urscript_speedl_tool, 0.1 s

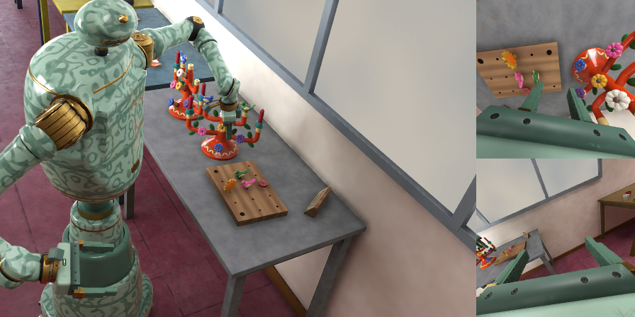R -161 969 777, 94 21 27, 25 12 -96, 110. L 126 1103 1592, 13 99 8, -9 -7 99, 47. Base. Camera 2112, 9 61 79, 99 -15 0

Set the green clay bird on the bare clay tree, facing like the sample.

speedl(in_tool([0.000, 0.000, 0.000, 0.00, 0.00, 0.00]), a=5) # right
rq_move(0) # right
speedl(in_tool([-0.091, -0.125, 0.197, 0.05, -0.11, -0.39]), a=5) # left
rq_move(146) # left
set_base([0.000, 0.000, 0.00])
